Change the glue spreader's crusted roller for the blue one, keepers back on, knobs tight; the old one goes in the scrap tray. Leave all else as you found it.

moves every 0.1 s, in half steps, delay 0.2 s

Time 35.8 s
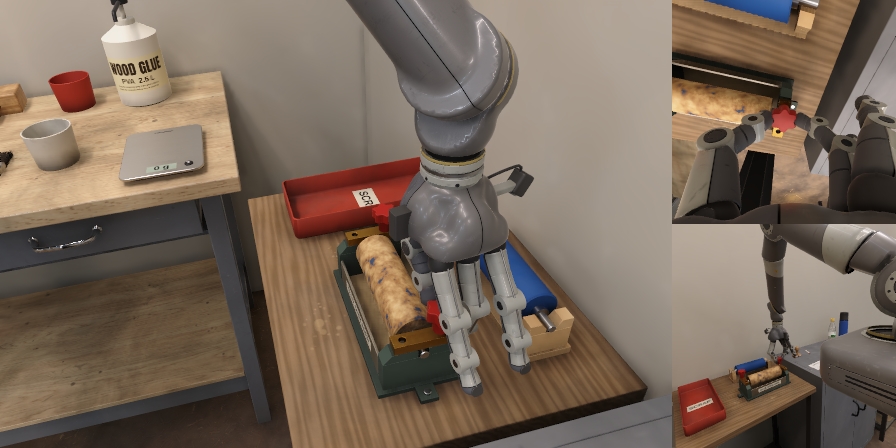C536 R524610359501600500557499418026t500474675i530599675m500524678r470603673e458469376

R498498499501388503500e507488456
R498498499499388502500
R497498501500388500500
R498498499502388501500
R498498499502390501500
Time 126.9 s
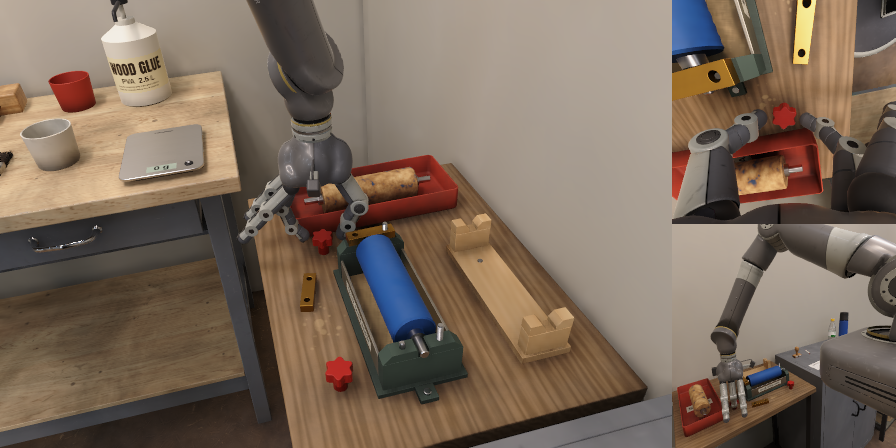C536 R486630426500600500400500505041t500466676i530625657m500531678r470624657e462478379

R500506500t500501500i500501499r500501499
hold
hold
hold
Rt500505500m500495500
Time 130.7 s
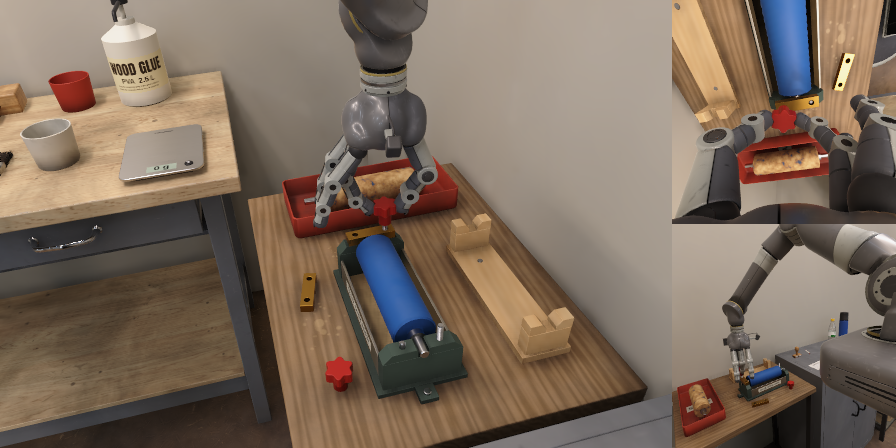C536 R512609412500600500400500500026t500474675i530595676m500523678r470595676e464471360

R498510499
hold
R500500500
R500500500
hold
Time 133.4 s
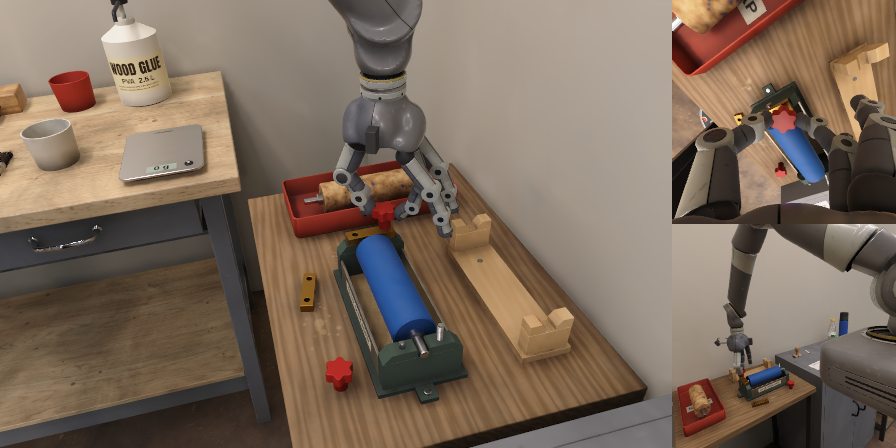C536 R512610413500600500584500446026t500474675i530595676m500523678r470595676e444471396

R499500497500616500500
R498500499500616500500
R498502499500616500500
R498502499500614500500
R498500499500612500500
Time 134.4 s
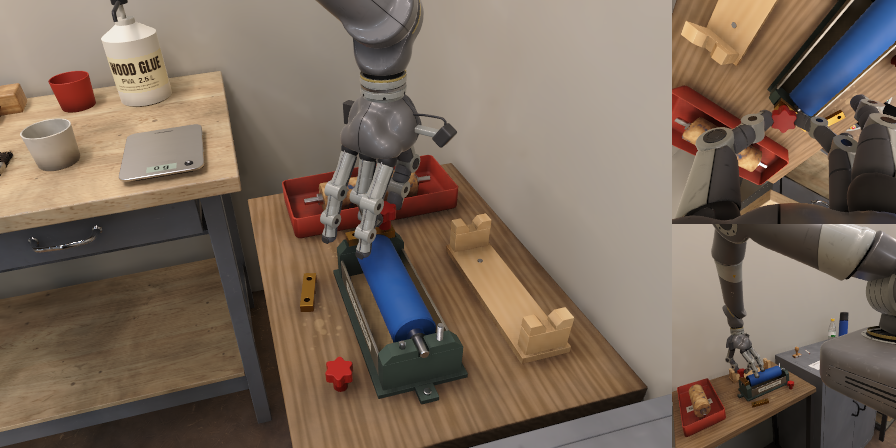C536 R512611412500600500437500423026t500474675i530595676m500523678r470595676e433482414

Rt500502499m500496499
Rt500499500m500501500
R500500500500492500500t500498500m500502500
R498502499500452500500t500497500m500503500e510488487
R498502499500408500500t500494500i500505497m500506500r500505497
R501500498500390500500t500493500i500515492m500506500r500517491
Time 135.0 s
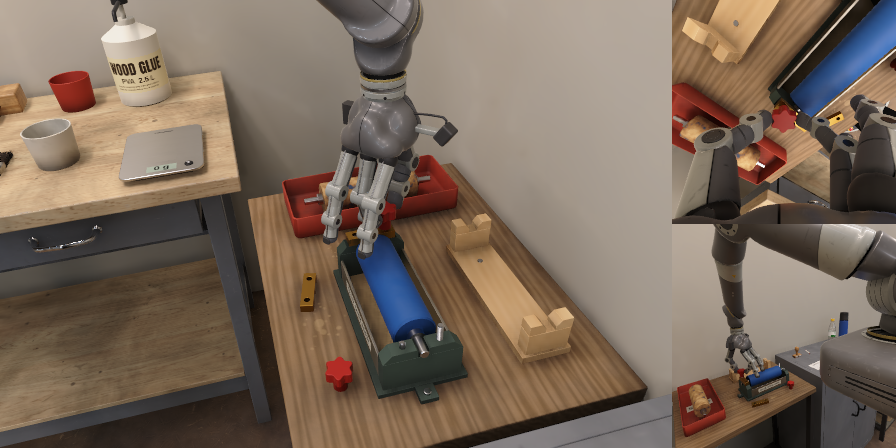C536 R512611413500600500450500413032t500471676i530595676m500527678r470595676e434481412

R501498498502388501500t500493500i500517491r500520488
R500498500502386501500t500497500i500520487r500516490
R500498500500386500500t500499500i500515489r500513491
R500498500500388500500t500501500i500511491r500510492
R498500499500388500500r500507494
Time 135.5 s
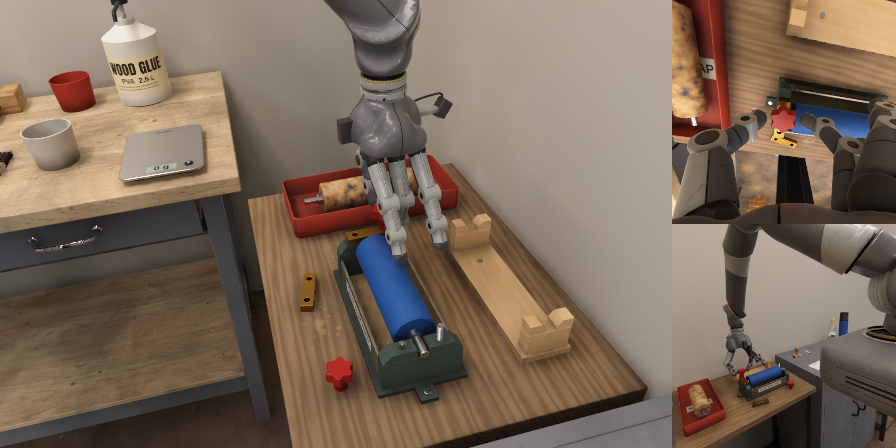C536 R512611412500600500553500415045t500464676i530618662m500532678r470617663e441473401

R500500500500388500500i500504497
R500500500500388500500
R500498500502388501500r500501499
R498498499502388501500
R498500499500390500500e522496466
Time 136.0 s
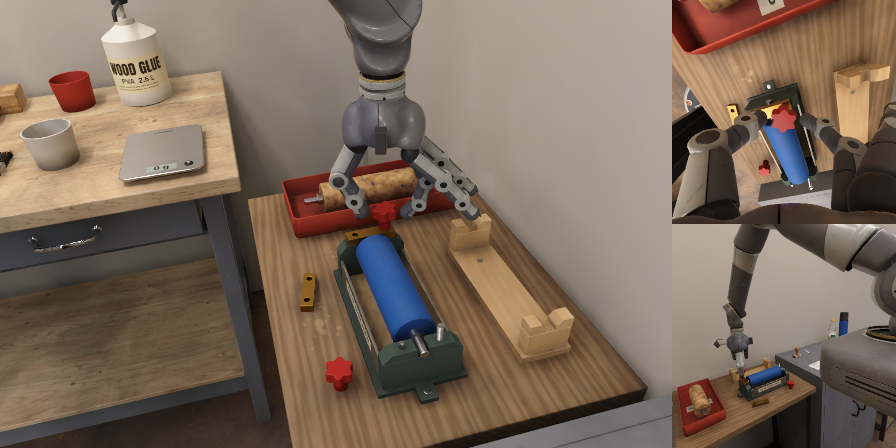C536 R512610413500600500600500508045t500465676i530625656m500533678r470624657e449469389

R500500500500390500500
R500500500500388500500
R501500498500388500500
R501500498500388500500
R500500500500388500500
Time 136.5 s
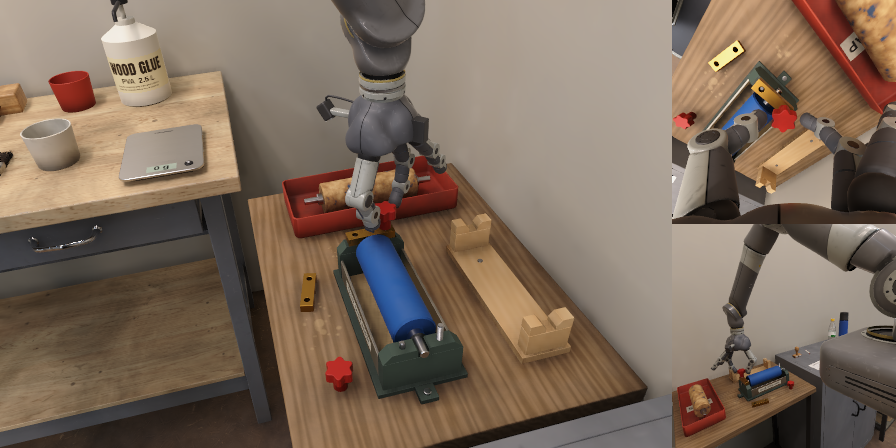C536 R512611412500600500539500592045t500465676i530625657m500533678r470624657e455468378

R499500502500388500500
R500500500500388500500
R500498500500388500500
R500500500500388500500
R500500500500390500500e517508470
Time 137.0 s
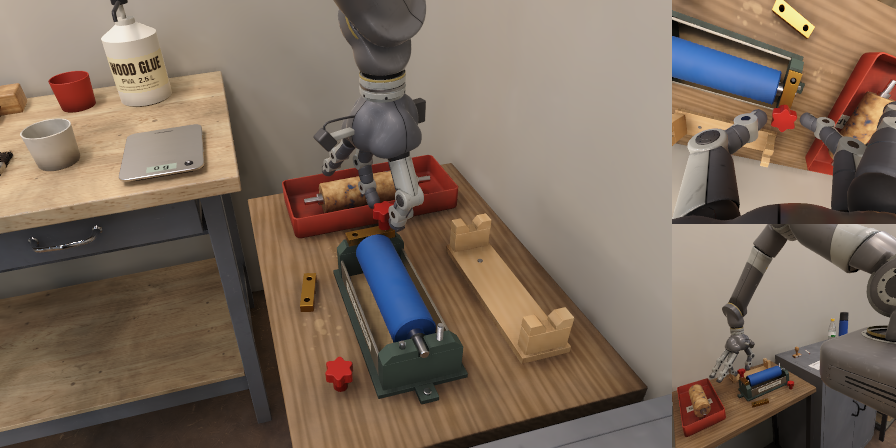C536 R512610413500600500436500577045t500465676i530625657m500533678r470624657e461469368

R498500499500396500500
R500500500500436500500
R500500500500480500500
R500500500
hold
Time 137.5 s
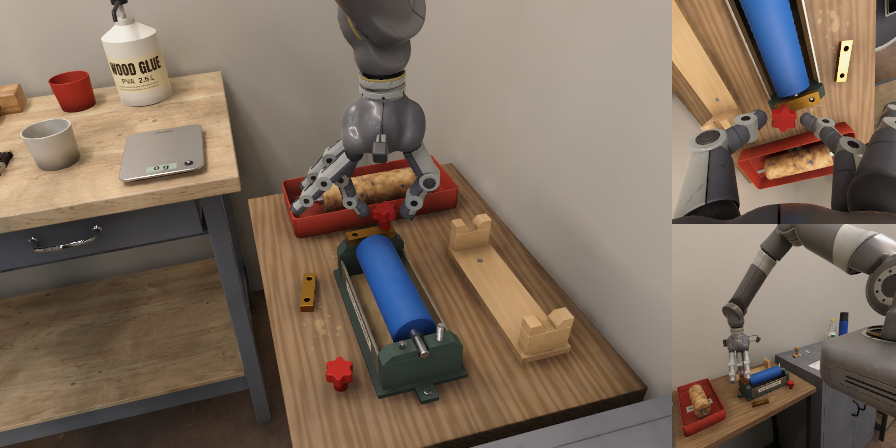C536 R512610413500600500401500516045t500465676i530625657m500533678r470624657e464471362

Rt500504500m500496500
Rt500505500m500495500
Rm500495500
Rt500505500m500495500
Rt500504500m500495500
R500500500500502500500t500504500m500495500
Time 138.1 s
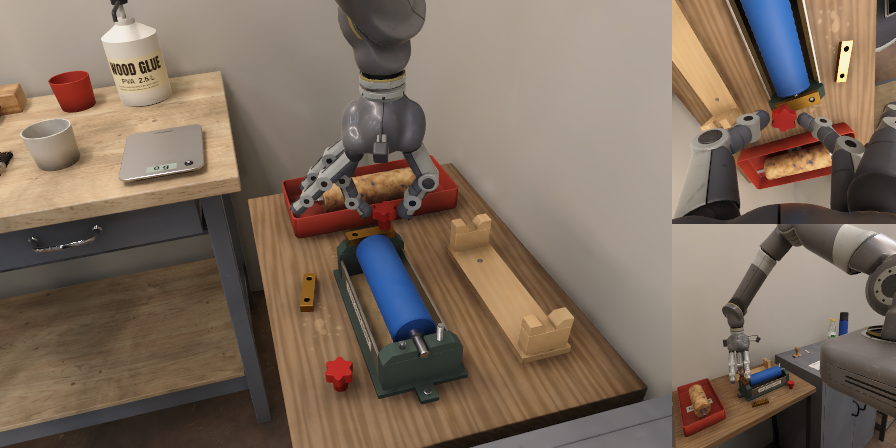C536 R512610413500600500401500516035t500469676i530625657m500528678r470624657e464471362

R500500500500510500500t500504500m500499500
R500500500500548500500t500504499i500499501m500493498r500499501
R500500500500590500500t500512496i500496504m500480492r500496503
R499500502500608500500t500520492i500492507m500468486r500494505
R500500500500610500500t500521491i500492507m500466484r500492506
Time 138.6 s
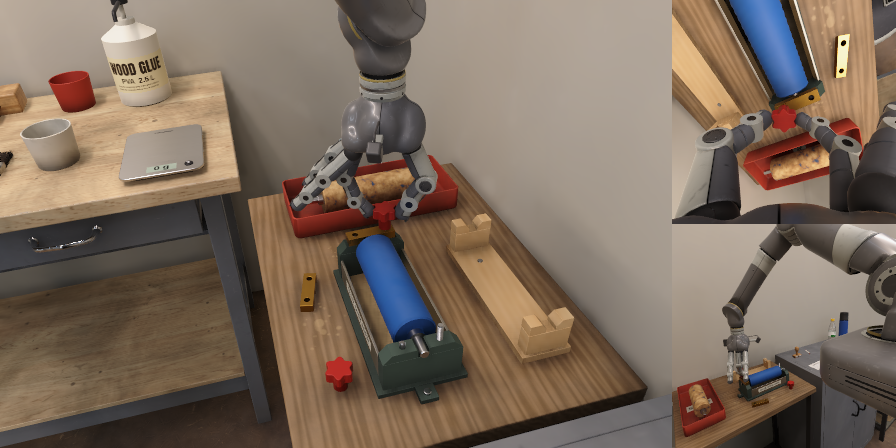C536 R512610413500600500409500541029t500472676i530625657m500525678r470624657e463470365

R500498500500612500500t500522492i500492507m500466485r500492506
R500498500500614500500i500491506r500492506
R500498500500616500500i500493505r500492505
R500498500500616500500i500492505r500492505
R500498500500616500500i500492505r500492505e471498546
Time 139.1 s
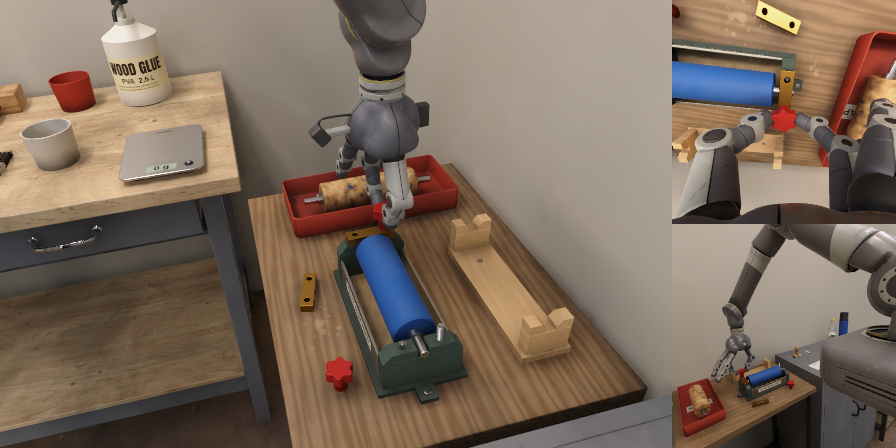C536 R512611413500600500494500600026t500474675i530611668m500523677r470613666e457468375

R500498500500616500500
R500498500498616499500i500495503r500494504
R499498497500616500500i500496502r500494504
R499498497500614500500r500493504
R498498499500614500500i500498501r500493504
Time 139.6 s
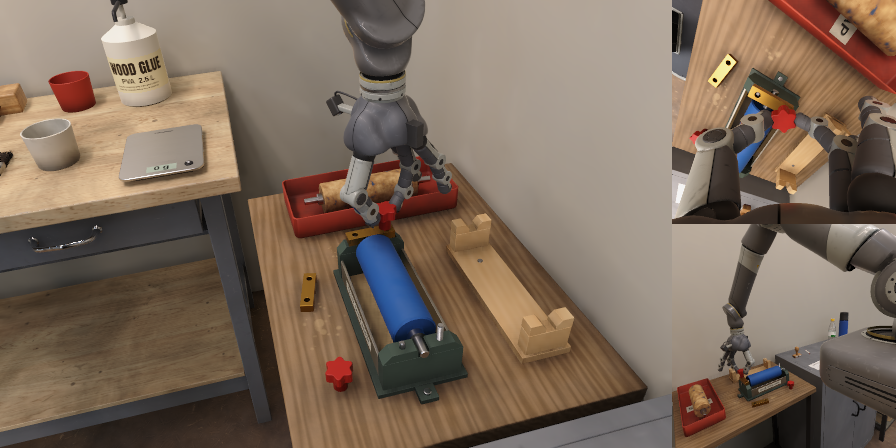C536 R512611413500600500588500548026t500474675i530603673m500523677r470603672e450469387

R498498499500616500500i500497501
R498498499500616500500
R498498499499616502500
R498498499499616502500i500497501
R498498499498616499500
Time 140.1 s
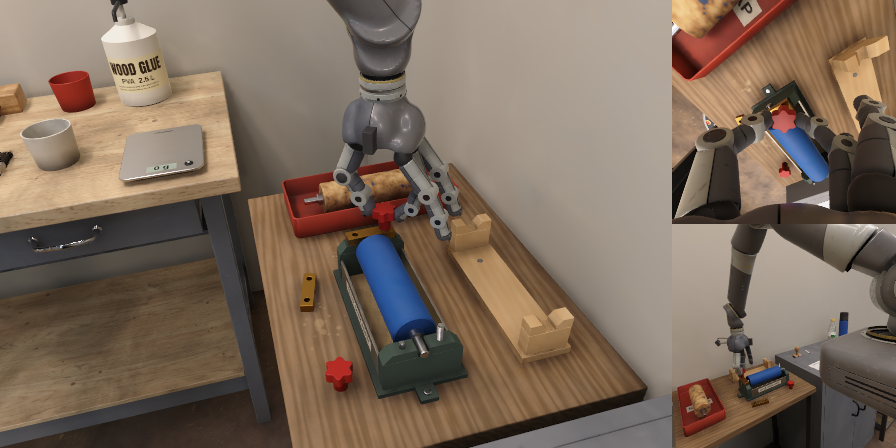C536 R512611413500600500582500442026t500474675i530598675m500524678r470595676e443472398

R498498499498616499500
R498498499500614500500
R498500499500614500500
R498498499500616500500
R498498499500614500500
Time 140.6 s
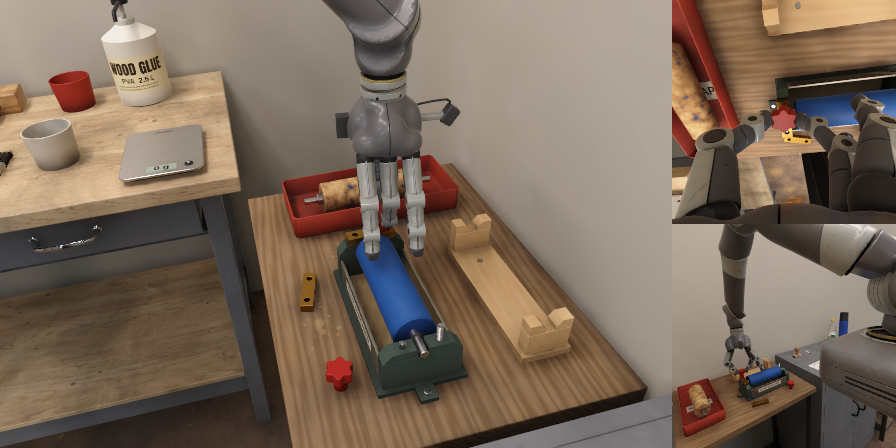C536 R512611413500600500484500401026t500474675i530595676m500524678r470595677e436479410

R499498502498576499500
R500498500498528499500
hold
hold
hold
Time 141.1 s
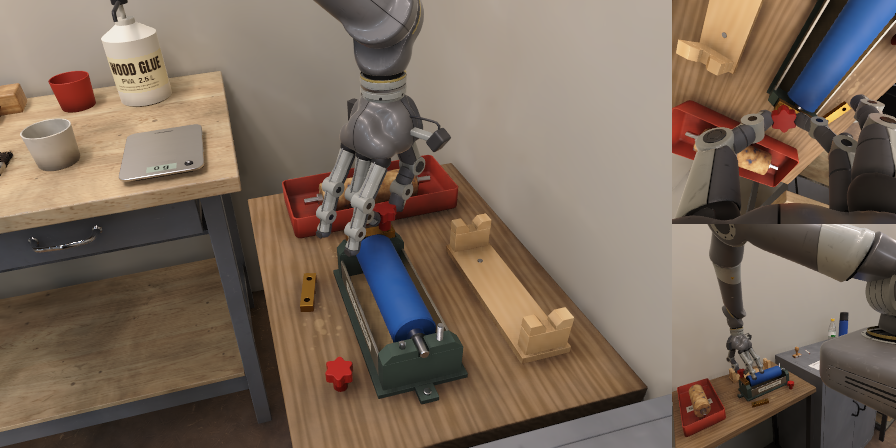C536 R512611413500600499425499434026t500474675i530595676m500523678r470595677e432484415

hold
hold
R499496502
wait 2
Rt500513495m500479492
Rt500502499m500496499
Rt500499500m500501500
R500498500500490500500t500498500m500502500
R500498500500450500500t500497500m500503500
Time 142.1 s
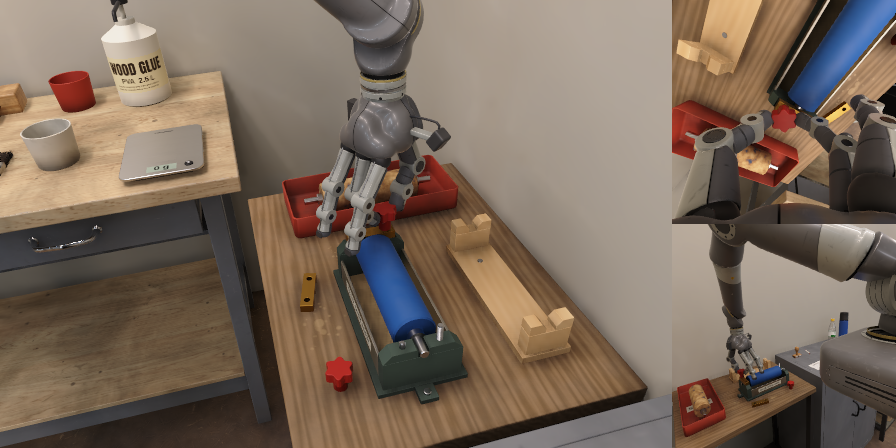C536 R512611413500600499425499433030t500472675i530595676m500525678r470595677e432484415

R498500499502408501500t500493500i500505497m500506499r500505497
R499500497502390501500t500494500i500516491m500506499r500517491
R501500498500388500500i500520488m500505500r500519489e524472466
R500500500500388500500i500519488m500502500r500517489
R500500500500388500500i500515490r500511491
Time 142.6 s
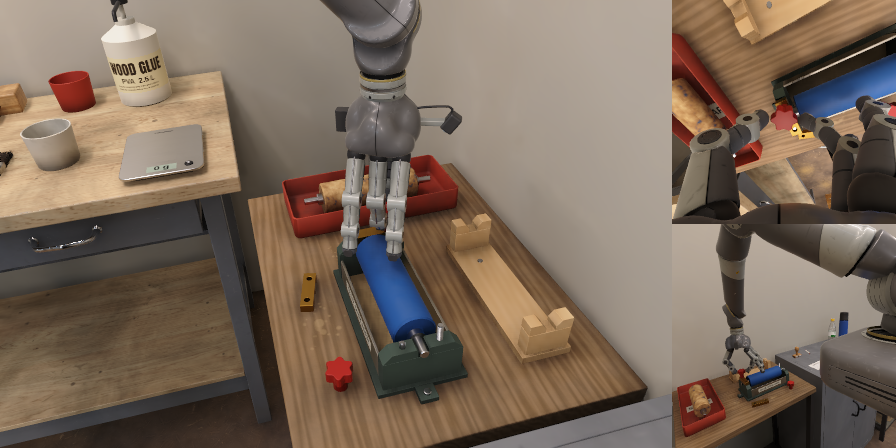C536 R512610413500600500496500400043t500466676i530608669m500532678r470609669e437477408

R501498498500388500500r500510492
R499498497502388501500i500505496r500508494
R498500499502388501500i500502498
R500500500500388500500
R500500500500388500500i500501499r500501499
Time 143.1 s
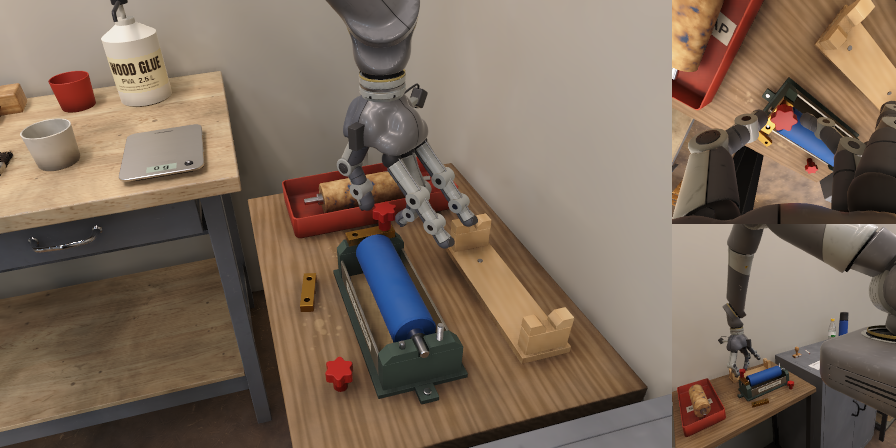C536 R512610413500600500587500451044t500465676i530623658m500533678r470624658e445471396

R500498500499388502500i500501499
R501500498499388502500
R500500500500388500500
R500500500502388501500
R498498499500388500500
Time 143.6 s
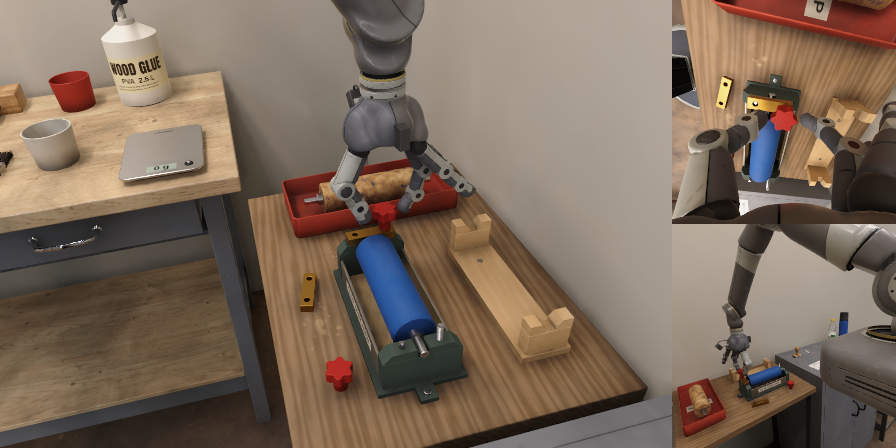C536 R512611413500600500584500555044t500465676i530624657m500533678r470623659e452468384

R501500498500388500500
R500500500500388500500e519502467
R500500500499388502500
R500500500499388502500
R500500500500390500500
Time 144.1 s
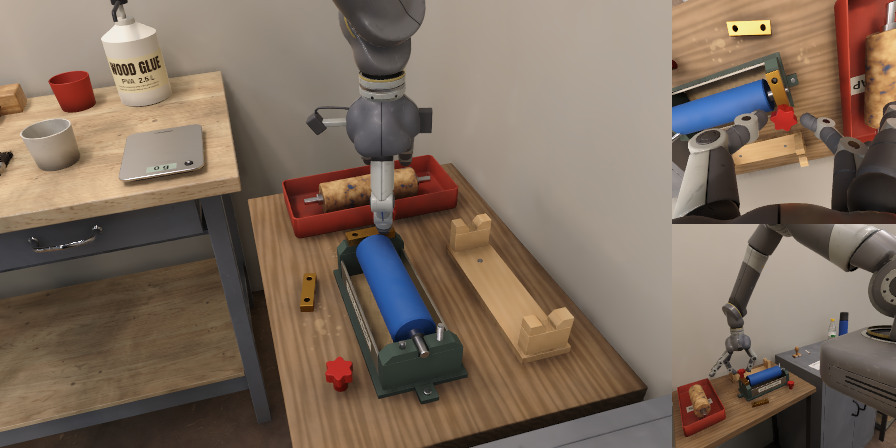C536 R512610413500600500490500599044t500465676i530624657m500533678r470623659e457468374

R500500500502390501500
R498500499502388501500
R501500498500396500500
R500500500500436500500
hold
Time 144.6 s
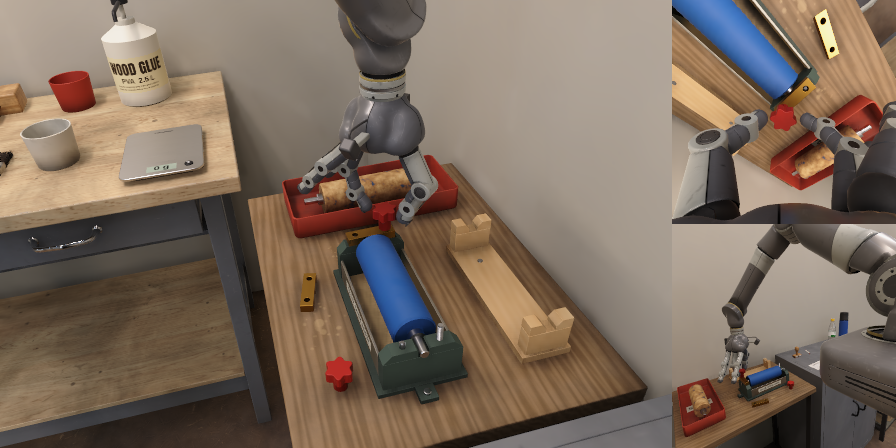C536 R512610413500600500408500540044t500465676i530625657m500533678r470623659e463470364

R500500500
hold
R501500498500500500500
R500500500
Rt500504500m500496500
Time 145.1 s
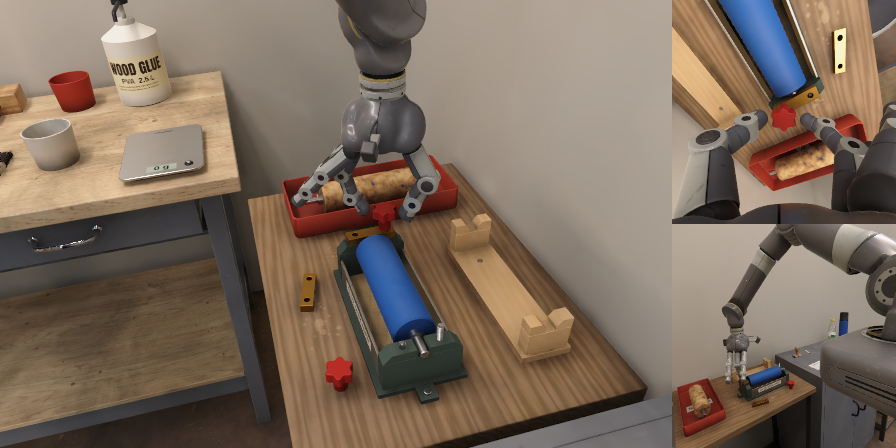C536 R512610413500600500405500531044t500465676i530624657m500533678r470623659e464471363

R500500500500502500500
Rt500504500m500496500
Rt500504500m500496500
Rt500504500m500496500
Rt500504500m500496500
R500500500500526500500t500504500m500496500
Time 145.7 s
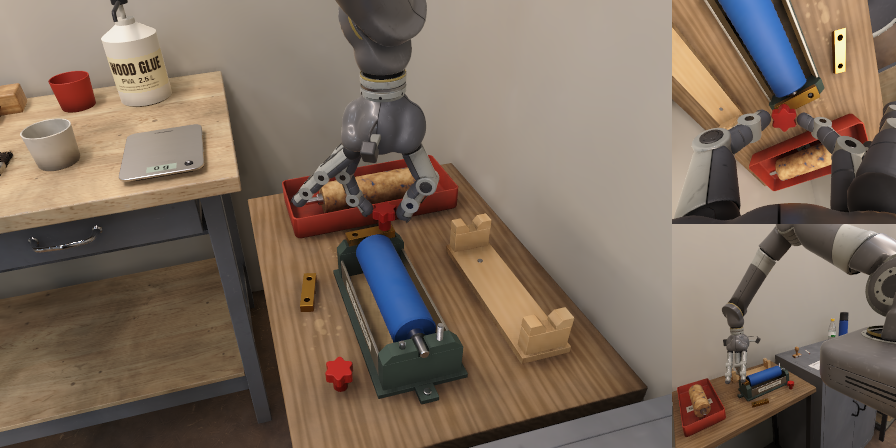C536 R512610413500600500405500532033t500471675i530624657m500527678r470623659e464471363

R498500499500572500500m500496499
R498500499500604500500t500511497i500495505m500482494r500499501
R499500502500614500500t500519493i500493506m500470488r500495504
R500500500500616500500t500522491i500493506m500467485r500491507e475492543
R500498500500616500500t500523491i500490508m500467485r500491507
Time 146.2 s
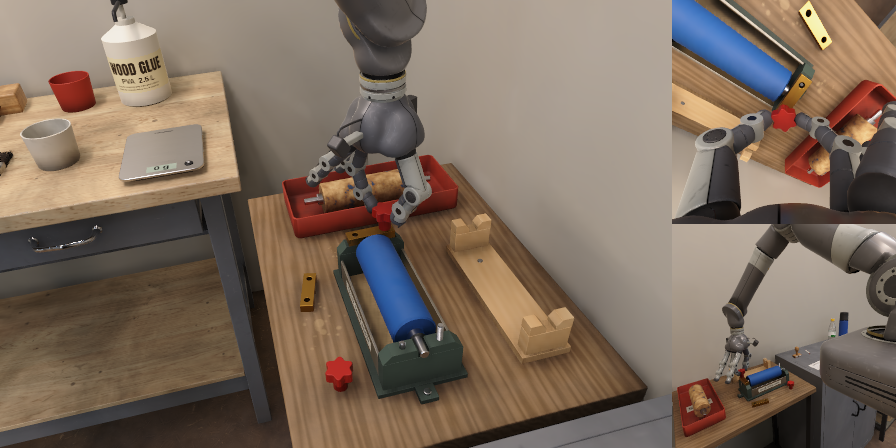C536 R512611413500600500448500585028t500473676i530622660m500524677r470621660e460469369

R500498500500616500500i500493505r500492506
R500498500500616500500r500492505
R500498500498614499500i500497502r500492505
R500498500498614499500r500493504
R500498500500616500500r500492504
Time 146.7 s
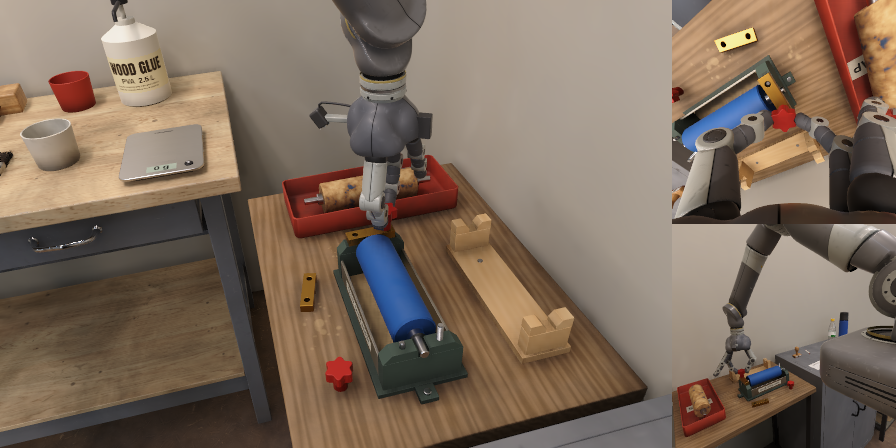C536 R512611413500600500554500584027t500474675i530606671m500524677r470608670e454468380

R500498500500616500500
R500498500500616500500i500502499r500494503
R500498500500616500500r500494503
R498498499500616500500
R498498499500614500500
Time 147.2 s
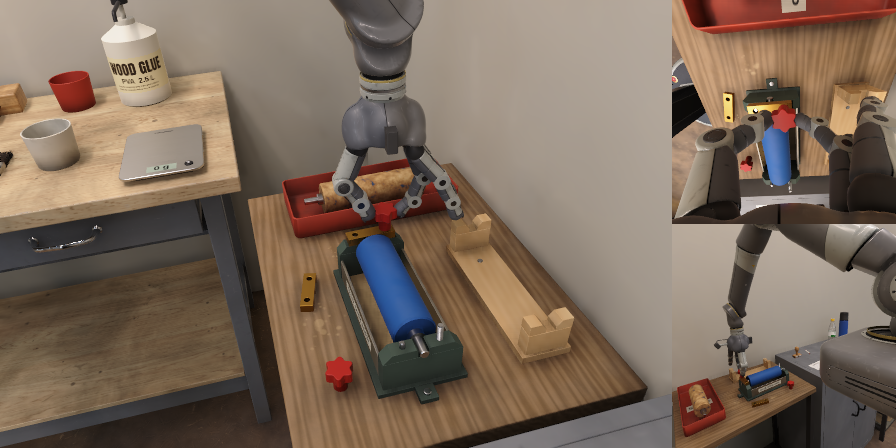C536 R512611413500600500599500487027t500474675i530607671m500524677r470598675e447470391

R500498500500614500500
R500498500498616499500e468522551
R498498499500616500500
R498498499500616500500
R500498500500616500500
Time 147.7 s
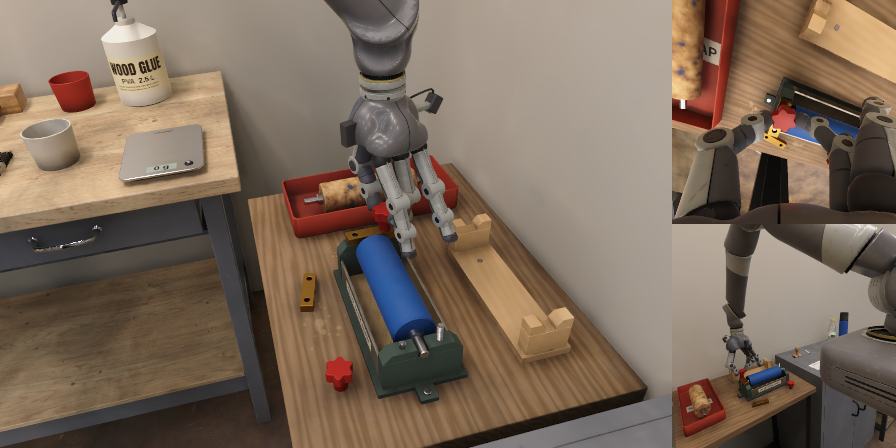C536 R512611413500600500532500405027t500474675i530608670m500524677r470595676e440474404

R500500500500614500500
R498498499500614500500
R500498500500616500500
R500498500500594500500
R500498500498546499500
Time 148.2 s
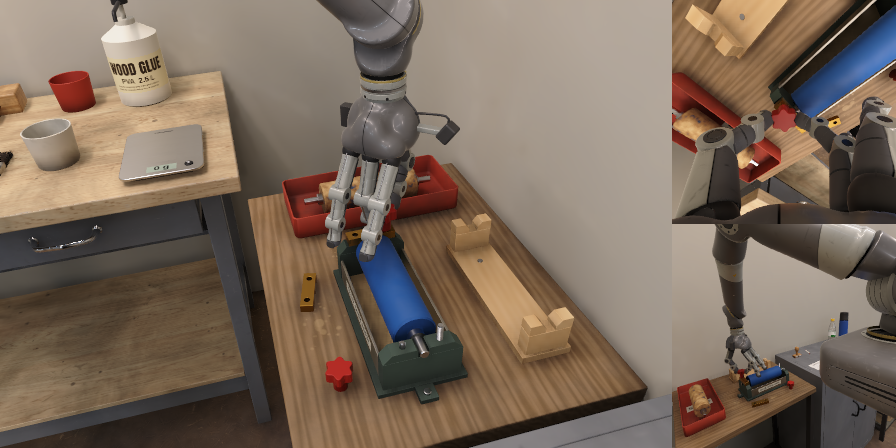C536 R512611413500600500429500430027t500474675i530608670m500524677r470595676e432483415

hold
R500498500500500500500
hold
Rt500513496m500481493
Rt500501500m500498500
Rt500499500m500501500
R498500499501498498500t500497500m500502500
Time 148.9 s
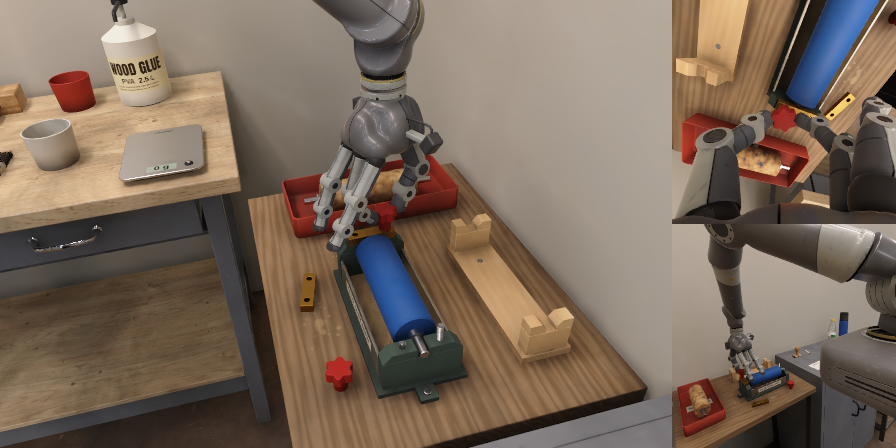C536 R512611413500600499416499446028t500473676i530608670m500525678r470595676e431486417

R498500499501476498500t500497499m500503499
R498500499500432500500t500494500i500504497m500505500r500507497
R501500498499400502500i500509494m500505500r500517491
R501500498500388500500i500513490r500522486
R500498500500386500500i500511491r500519487
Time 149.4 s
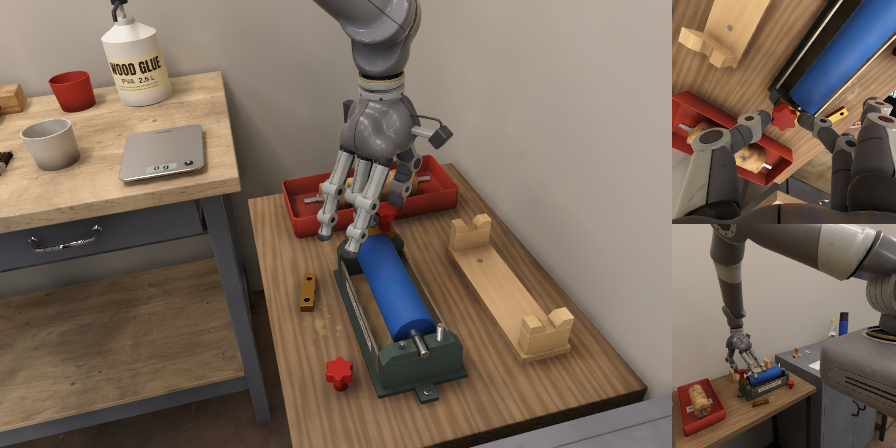C536 R512611413500600500448500414039t500468676i530611668m500530678r470603673e434481413

R500498500500388500500i500508493e525474464
R500500500500388500500t500499500i500505496r500508494
R500500500499388502500i500505496
R498498499499388502500i500505496r500502498
R500498500502388501500r500503497
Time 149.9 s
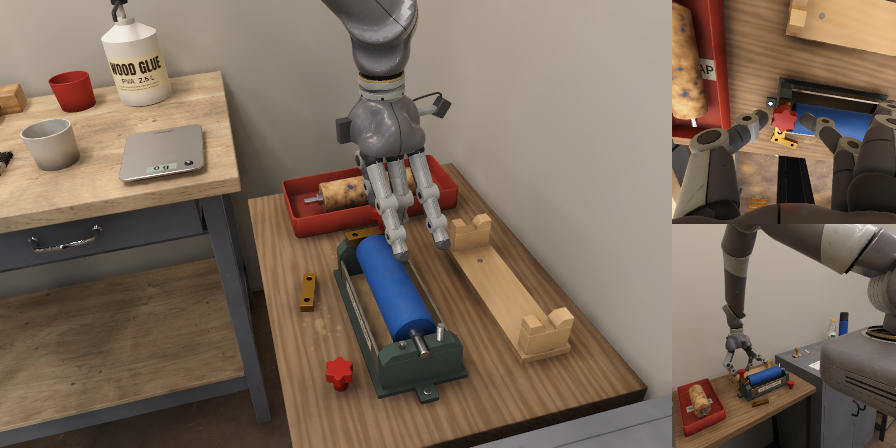C536 R512611413500600499553499415043t500466676i530622659m500532678r470622659e441473402

R500500500502388501500
R501500498500388500500
R500500500500388500500
R498500499499388502500
R499500497499388502500
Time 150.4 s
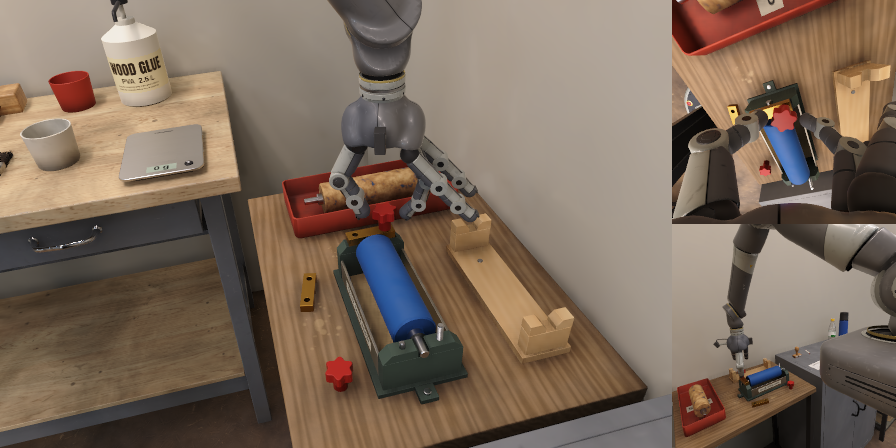C536 R512611413501600500600499508043t500466676i530625657m500532678r470622659e448469390

R501500498500388500500
R500498500502390501500
R500498500499390502500
R500500500500388500500
R500502500500388500500e519504467
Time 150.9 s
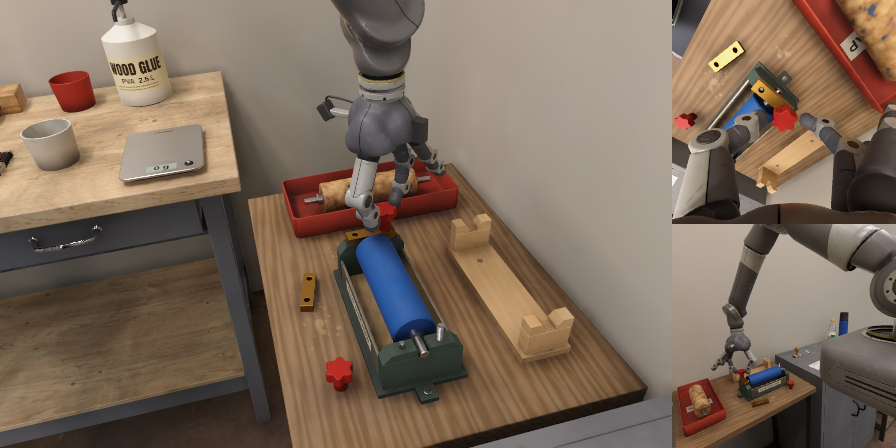C536 R512611413500600499540500592043t500466676i530625657m500532678r470622659e455468379

R501500498500388500500
R500500500499388502500
R500500500499388502500
R500500500502388501500
R500500500502410501500
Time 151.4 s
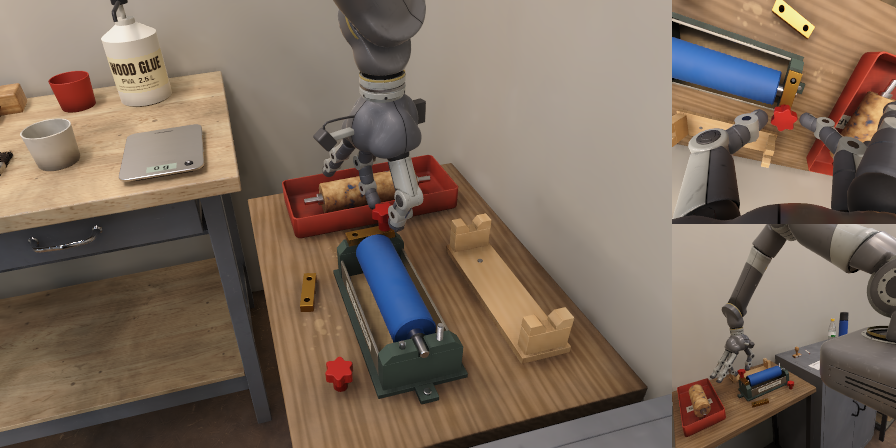C536 R512611413500600499437501578043t500466676i530625657m500532678r470622659e461470369

R498500499500456500500
hold
hold
hold
hold
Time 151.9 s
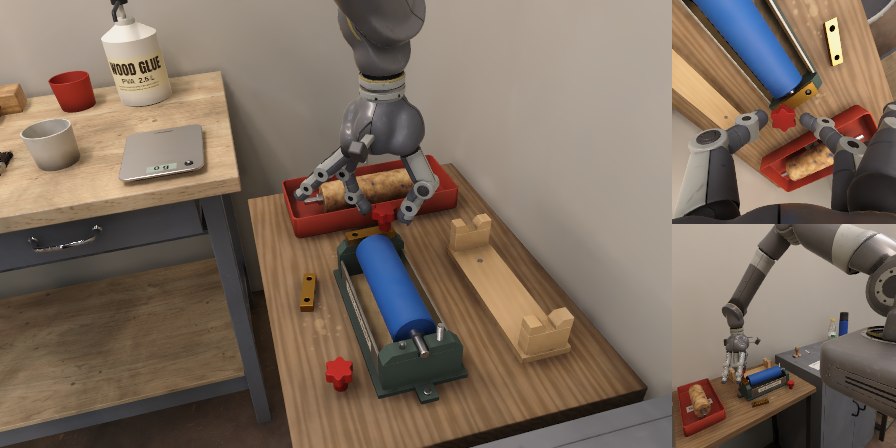C536 R512611413500600500411500546043t500466676i530625657m500532678r470622659e463470364

R501500498500500500500
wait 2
Rt500503500m500497500r500503497
Rt500505500m500496500
Rm500496500
R500500500500502500500t500504500m500496500r500503497
Rt500504500m500496500
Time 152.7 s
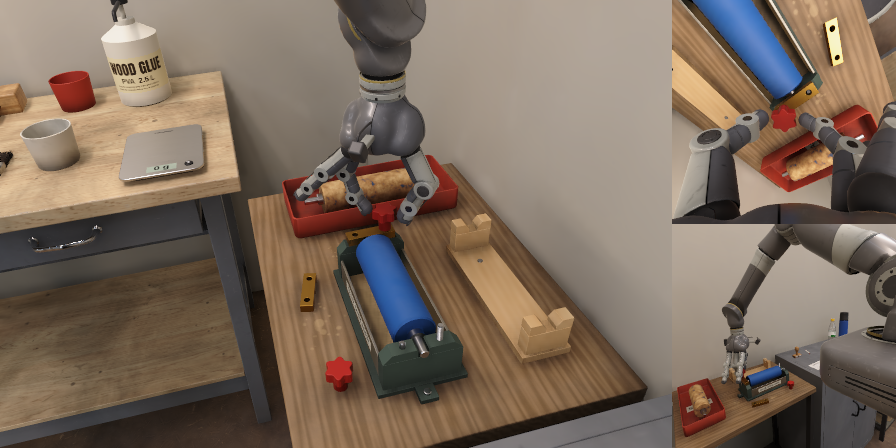C536 R512611413500600500411500546037t500469676i530625657m500529678r470622660e463470364

R500500500500508500500t500504500m500496500
R500500500500548500500t500501500m500496500
R500500500500590500500t500507498i500497502m500489497r500502498
R500500500500610500500t500515495i500493506m500476491r500499501
R500500500500614500500t500523491i500493506m500467485r500495504e478492543
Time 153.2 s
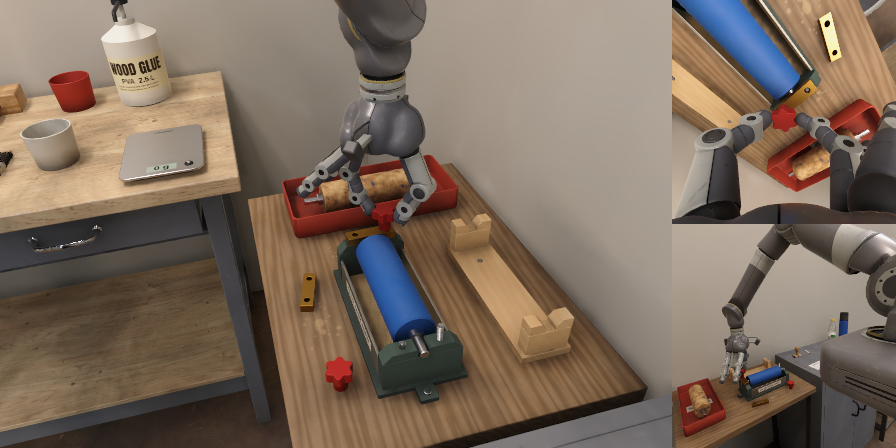C536 R512611413500600500426500567031t500472676i530625657m500526678r470621660e461470368

R500500500500616500500i500492506r500493505
R500500500500616500500t500523491i500492506m500467485r500492506
R500500500500616500500t500522492i500492506r500492506
R500500500498616499500i500492505r500492505
R500500500498616499500i500492505r500495503
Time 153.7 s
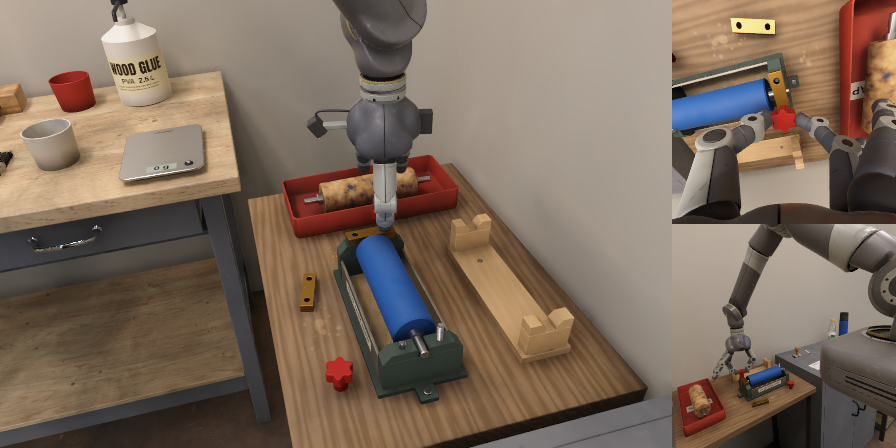C536 R512611413500600500527500596027t500474675i530614666m500524677r470612667e455468378

R500500500500616500500i500492505
R501500498500616500500i500492505r500496502
R501500498500616500500i500493504r500495503
R501500498498614499500
R501500498498614499500r500496502
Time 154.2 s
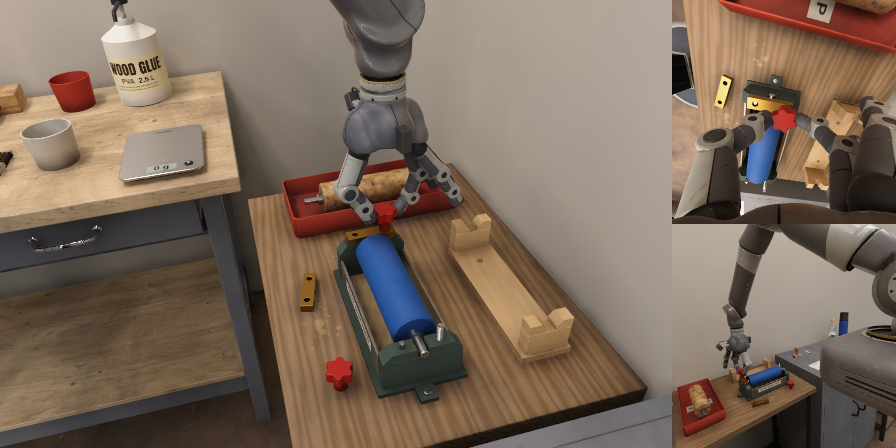C536 R512611413500600500599500517027t500474675i530602674m500524677r470604672e449469390

R499500497500616500500
R499500497500616500500i500498501e469518547
R499500497500616500500r500498501
R498500499500616500500
R498500499500616500500
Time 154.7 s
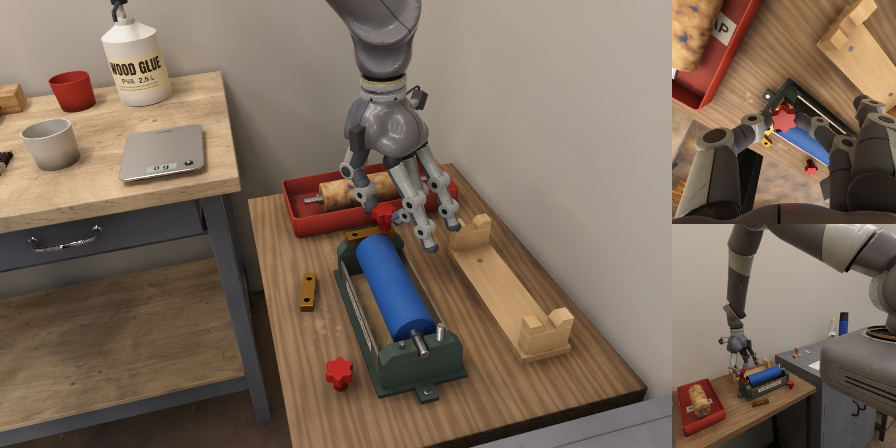C536 R512611413500600500558500419027t500474675i530598675m500524677r470599675e441474402

R498500499498614499500
R498500499498614499500
R498500499500616500500
R498500499500614500500
R498500499500608500500
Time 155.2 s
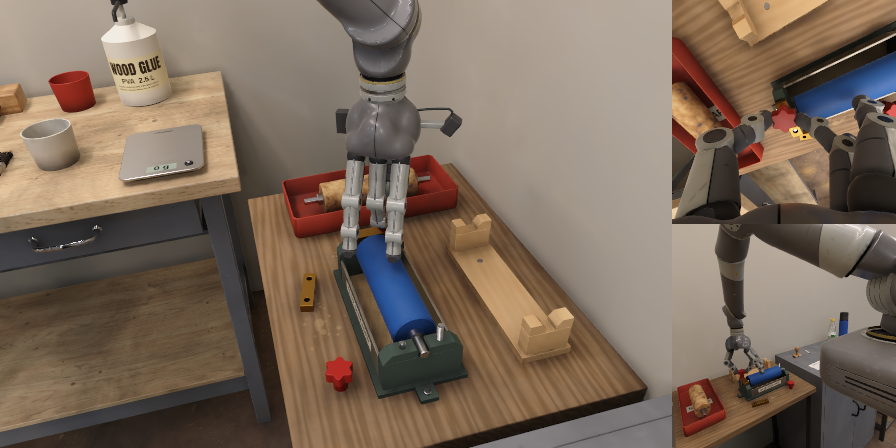C536 R512611413500600500452500412027t500474675i530597676m500524677r470598675e433482413

R500500500500572500500
R500500500500528500500
hold
hold
Rt500513496m500479493
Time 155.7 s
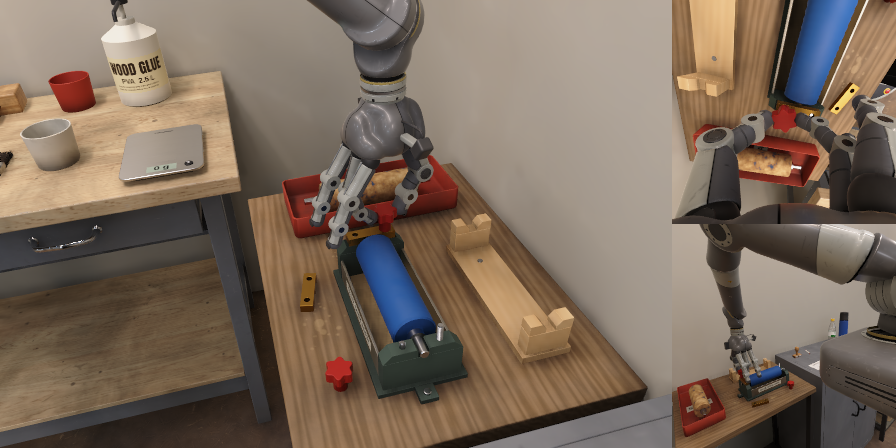C536 R512611413500600500408500460027t500474675i530597676m500524677r470598675e430487418

R498500499500498500500t500502499m500496499
Rt500499500m500501500
R500500500500490500500t500498500m500502500
R500500500500450500500t500497500m500503500
R500500500500408500500t500495500i500505497m500505500r500505497
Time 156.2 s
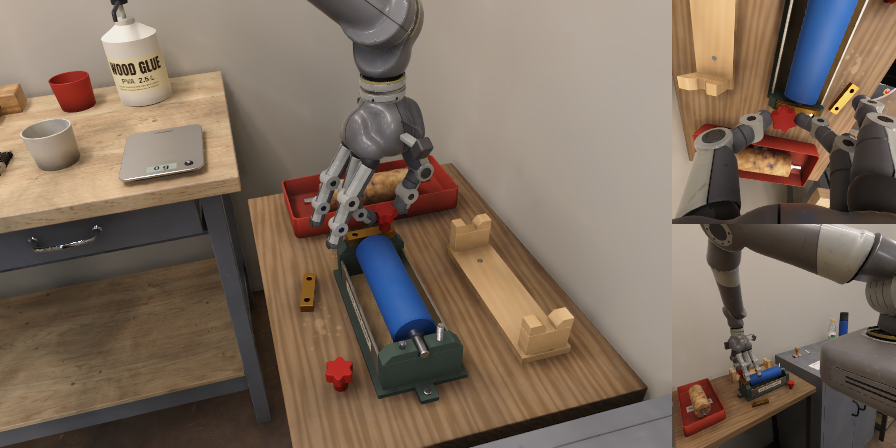C536 R512611413500600500410500457031t500472676i530597676m500526678r470598675e430487418

R501498498500392500500t500494500i500515491m500505500r500515491
R501498498500388500500t500496500i500516490m500504500r500516490
R500500500500388500500i500516489r500516489
R500500500500388500500i500514489r500513490
R500498500500388500500i500511492r500510492
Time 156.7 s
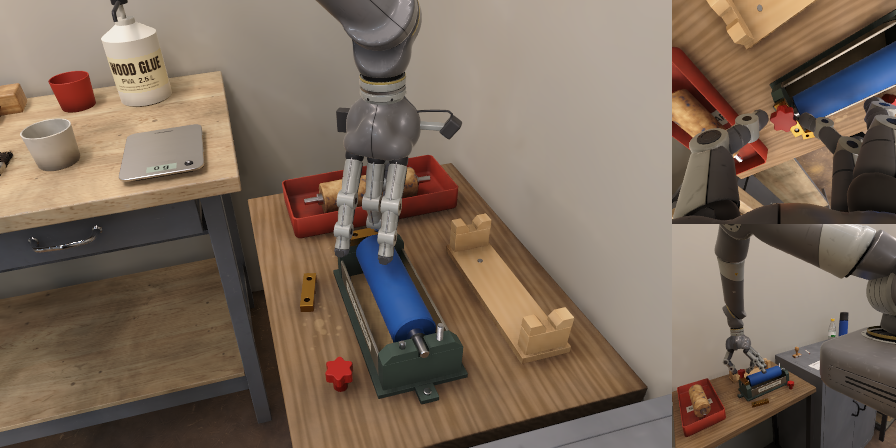C536 R512611413500600500487500401042t500466676i530613666m500532678r470614666e437478408

R500498500500388500500i500507494
R498500499499388502500r500503497
R498500499499388502500i500501499
R500498500502388501500
R501498498502388501500e525488461
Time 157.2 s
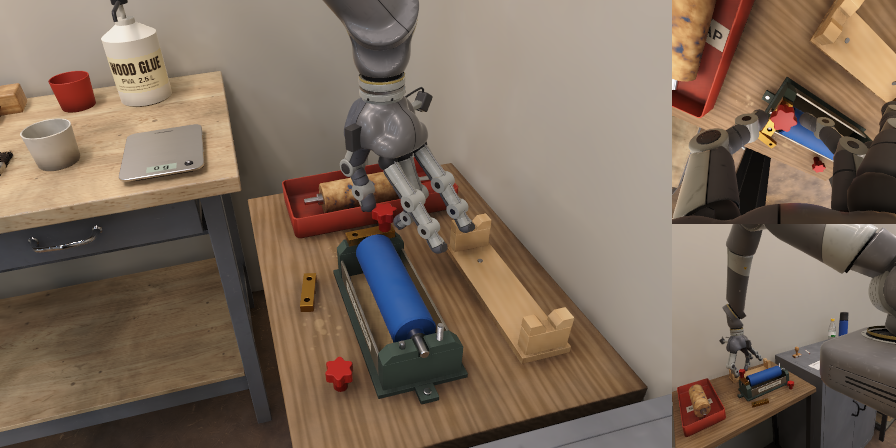C536 R512611413500600499582499443043t500466676i530624657m500532678r470624657e444472397

R501500498500388500500
R499500502500388500500
R498500499499388502500
R499500497499388502500
R500500500500388500500
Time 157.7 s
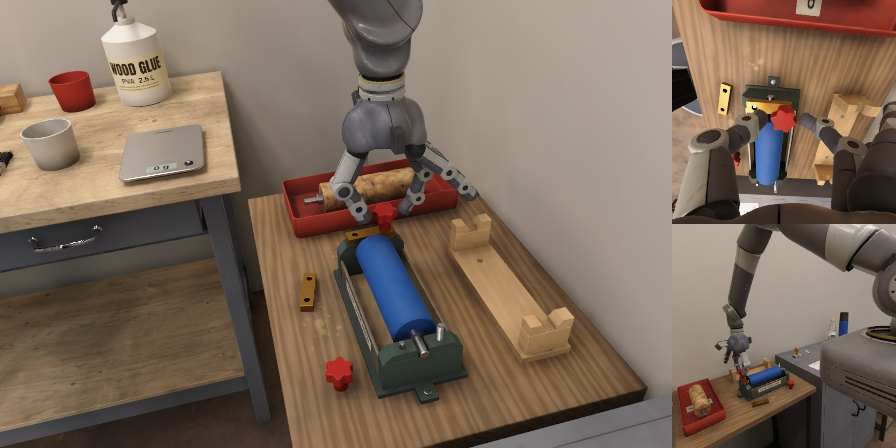C536 R512611413500600500589500546043t500466676i530624657m500532678r470624657e451469386

R502500501500388500500
R500500500500388500500
R501500498502390501500
R501500498502390501500
R500500500500388500500
